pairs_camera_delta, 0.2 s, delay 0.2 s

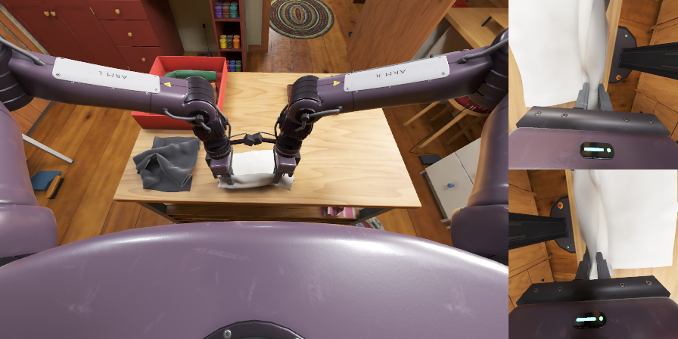R 71 26 596, -14 66 74, 0 -75 66, 12. L -77 30 594, 15 65 74, 0 75 -66, 15. Base. Head 0 63. Camera 604, 0 -46 -89

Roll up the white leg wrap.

R: position x=+0 y=+1 z=+17 rotation rx=+0.1 ry=+0.3 rz=-0.2 grip=-4 | L: position x=+0 y=+1 z=+17 rotation rx=+0.0 ry=+0.0 rz=+0.1 grip=-5 | base forward=+0 left=+0 turn_left=+0.0 | head pan=+0.1 tilt=+0.0
